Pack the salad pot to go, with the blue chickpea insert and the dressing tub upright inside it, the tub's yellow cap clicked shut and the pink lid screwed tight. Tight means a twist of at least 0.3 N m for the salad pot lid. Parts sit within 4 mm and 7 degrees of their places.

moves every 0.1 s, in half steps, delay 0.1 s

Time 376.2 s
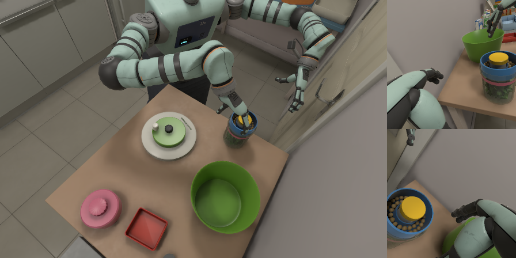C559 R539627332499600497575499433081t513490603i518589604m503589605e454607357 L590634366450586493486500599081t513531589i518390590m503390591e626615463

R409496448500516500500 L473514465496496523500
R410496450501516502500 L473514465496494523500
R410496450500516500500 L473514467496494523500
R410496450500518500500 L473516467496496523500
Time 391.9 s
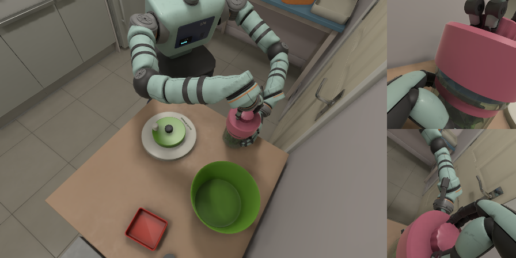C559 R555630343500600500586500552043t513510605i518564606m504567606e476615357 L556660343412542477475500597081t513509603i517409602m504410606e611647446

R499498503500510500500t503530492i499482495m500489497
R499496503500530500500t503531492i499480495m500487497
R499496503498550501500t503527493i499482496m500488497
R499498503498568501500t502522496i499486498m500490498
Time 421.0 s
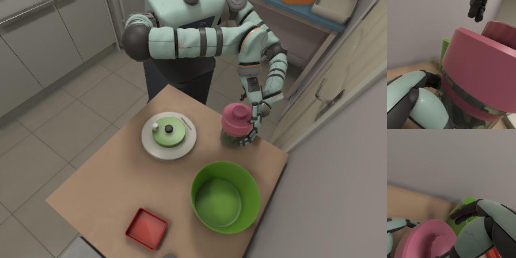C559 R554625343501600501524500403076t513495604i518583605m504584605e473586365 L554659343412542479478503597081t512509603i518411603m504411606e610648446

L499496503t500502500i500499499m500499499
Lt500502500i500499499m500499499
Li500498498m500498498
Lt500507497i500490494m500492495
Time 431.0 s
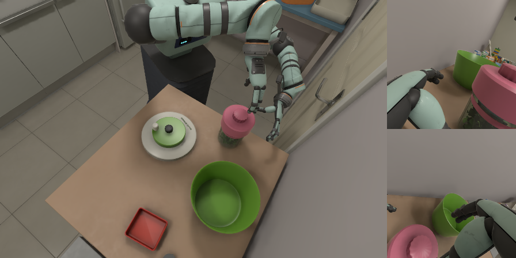C559 R551608343501600501506500400081t512491603i518588604m504588605e475577370 L572650348412542478476500597081t513531589i518390590m503389591e617644452

hold
hold
hold
hold
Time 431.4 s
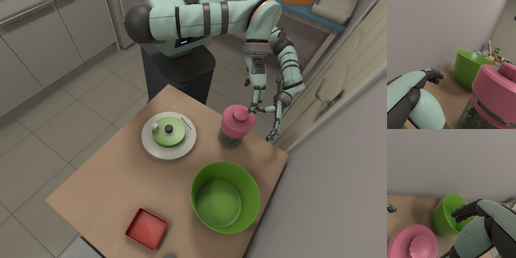C559 R551608343501600501506500400081t512491603i518588604m504588605e475577370 L572650348412542478476500597081t513531589i518390590m503389591e617644453

done
